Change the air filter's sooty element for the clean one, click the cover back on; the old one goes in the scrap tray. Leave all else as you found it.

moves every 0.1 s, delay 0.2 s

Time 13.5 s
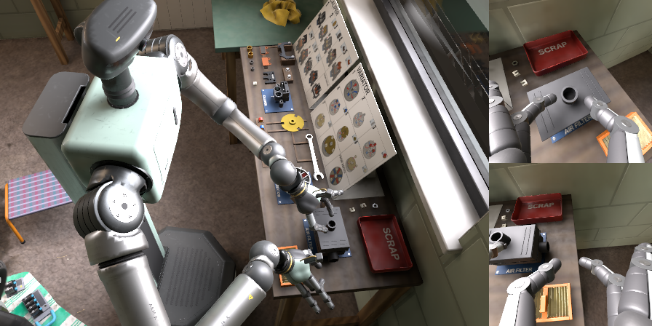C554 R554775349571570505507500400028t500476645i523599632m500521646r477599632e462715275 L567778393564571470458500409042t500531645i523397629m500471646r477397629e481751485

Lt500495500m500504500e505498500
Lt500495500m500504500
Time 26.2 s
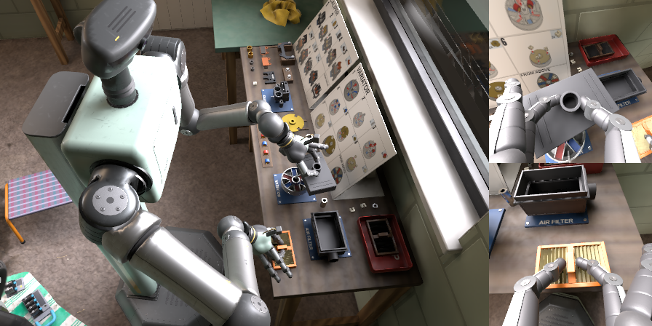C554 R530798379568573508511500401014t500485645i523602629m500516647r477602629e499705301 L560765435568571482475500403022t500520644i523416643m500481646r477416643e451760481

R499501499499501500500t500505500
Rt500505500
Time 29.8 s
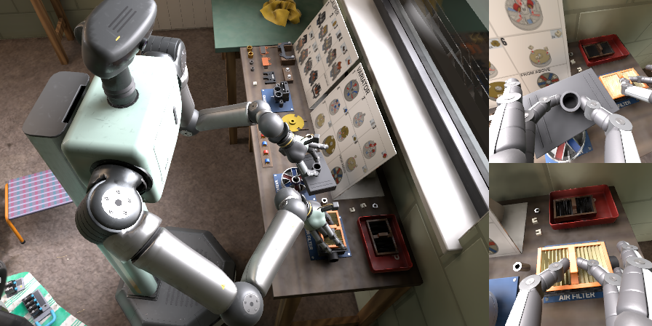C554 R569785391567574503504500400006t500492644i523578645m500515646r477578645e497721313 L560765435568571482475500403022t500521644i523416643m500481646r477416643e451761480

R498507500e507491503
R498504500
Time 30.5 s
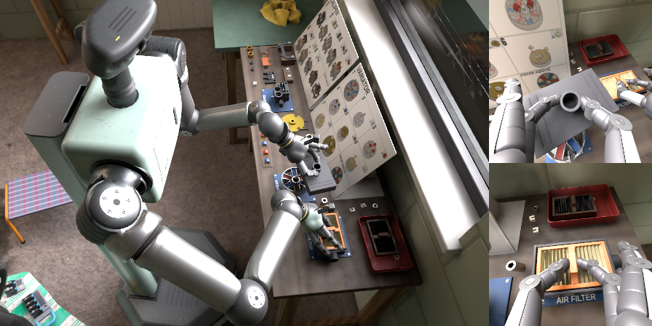C554 R569788391569572502504498400006t500492644i523578645m500515646r477581644e499718313 L560765435568571482475500403022t500521644i523416643m500481646r477416643e451761480

R499499500m500501500r500500501
Rt500499500
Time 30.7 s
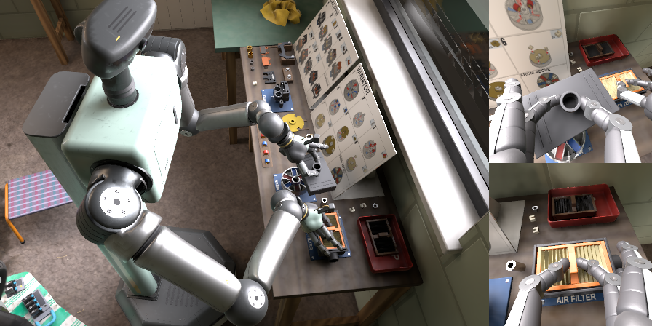C554 R569788391569572502504498400007t500491644i523578645m500516646r477582643e499718313 L560765435568571482475500403022t500521644i523416643m500481646r477416643e451761480

R499498500t500501499m500498499r500501499
R497491500t500499499m500500499
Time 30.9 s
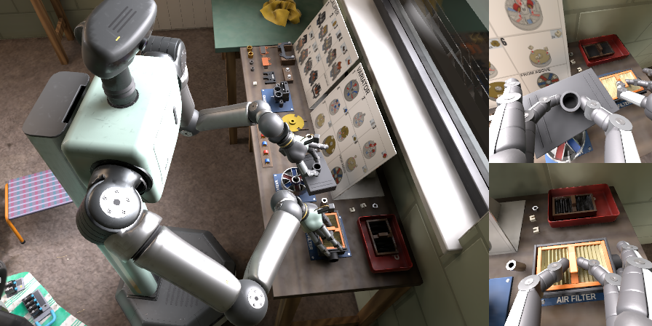C554 R569788391569572502504499400010t500490644i523578645m500517647r477583643e499718313 L560765435568571482475500403022t500521644i523416643m500481646r477416643e451761480

R494483498t500495500i500502499m500504500r500500499 L499499498
R489476488t500486500i500513493m500509500r500509494 L500500491500501499500t500464481m500552458
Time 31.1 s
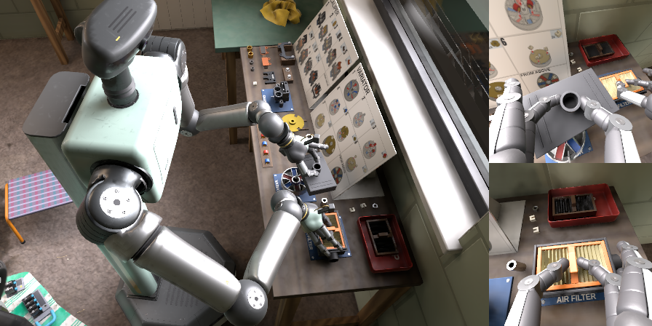C554 R569787391569573502504499400010t500489644i523578645m500517646r477583643e499718313 L560765435568571482475500403022t500521644i523416643m500481646r477416643e451761480

R486474477500499499500t500484500i500516490m500512500r500513491 L502501482499502498500
R486482466t500486500i500516490m500511500r500515490 L504502470499503497500
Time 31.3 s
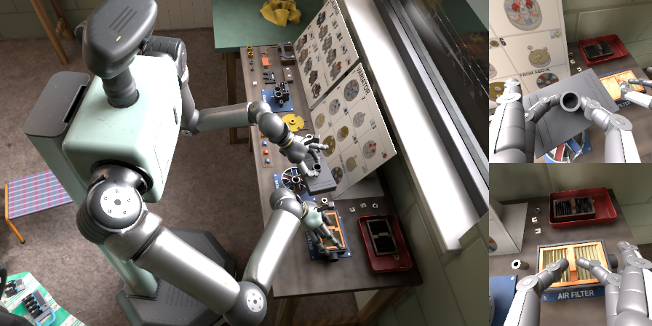C554 R567783391569573502504499400015t500487644i523579645m500519646r477583642e498719312 L560765434568571482475500403022t500521644i523416643m500481646r477416643e451761481

R488490458500498499500i500512491m500506500r500511492e480486459 L505504459499504497500
R489493455i500509493m500501500 L506507456499505496500
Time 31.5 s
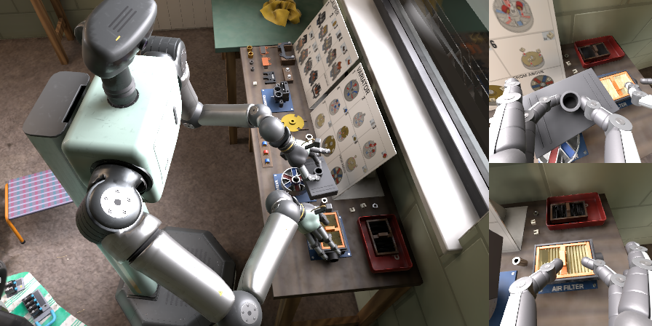C554 R564778385569572503505499400032t500477644i523590638m500527646r477592637e496718307 L561766429569570480473500404022t500521644i523416643m500481646r477415643e454759488

R488494454501498499500i500506495r500504497 L506507454499505496500
R488493456501498499500m500498500 L506506454499505496500e539487496
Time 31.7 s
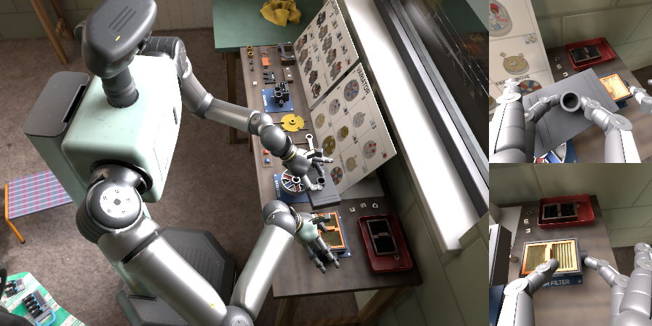C554 R562776375570571504506499400041t500472644i523598633m500530646r477599632e491715298 L563767420570568478470500405022t500521644i523416643m500481646r477415643e461755495

R488494459500498499500 L506505454499505496500e535490488
R491495468 L505506461499505496500e527494485
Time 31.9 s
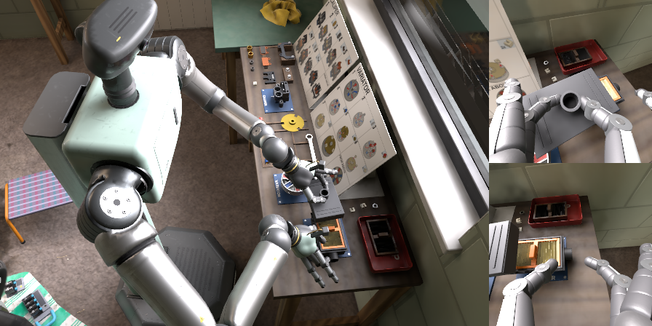C554 R559775365570571505508500400041t500471644i523601630m500530646r477602630e486710288 L565769410571566475466500406022t500521644i523416643m500481646r477415643e471751498

R494497479500499500500 L503509469499504497500e517498485
R497498491 L501514483e508500491
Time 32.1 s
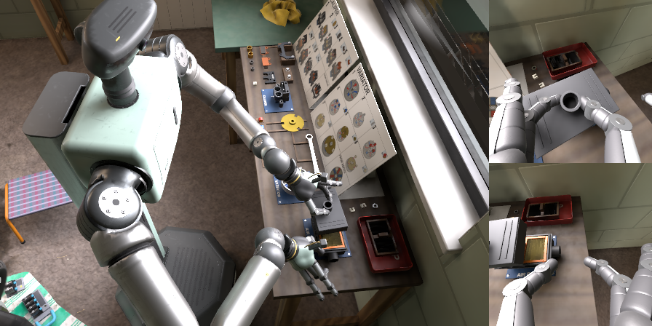C554 R557774356571571506509499400040t500471644i523602630m500529646r477603629e479706280 L566770400572564472463501407022t500521644i523416643m500481646r477415643e479748496

L500517494e502500496
L499515500e499501499
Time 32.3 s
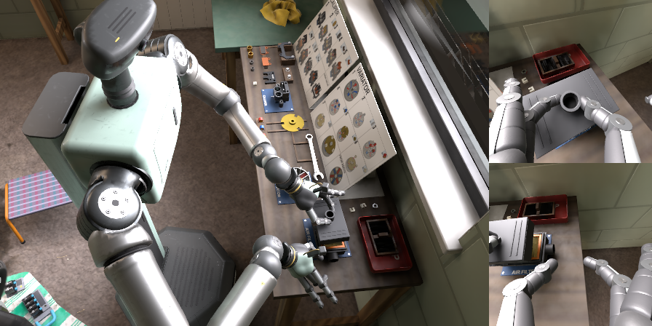C554 R556773352570571507510500400040t500471644i523602630m500528646r477603629e475704276 L567773394572562470461502408022t500521644i523416643m500481646r477415643e483747492

L499510500e499501500
L501506498
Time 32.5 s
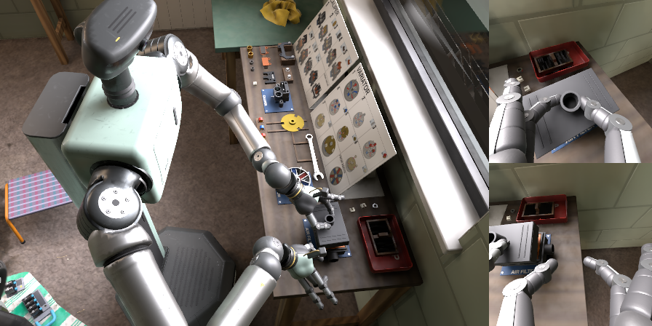C554 R556773352570571507510500400040t500471644i523602630m500528646r477602629e474703276 L568777393572562470461501408022t500521644i523416643m500481646r477415643e484747491

L504503496500501501500
L504503497502501504500
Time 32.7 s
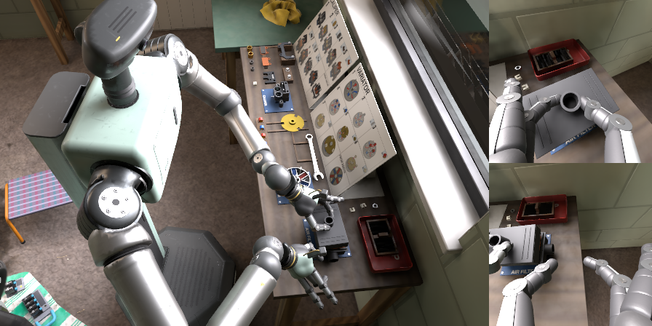C554 R556773352570571507510500400040t500471644i523602630m500528646r477602629e474703276 L568779393572562470461501408022t500521644i523416643m500481646r477415643e484747491

L503503498503500506500
L502503499503500506500
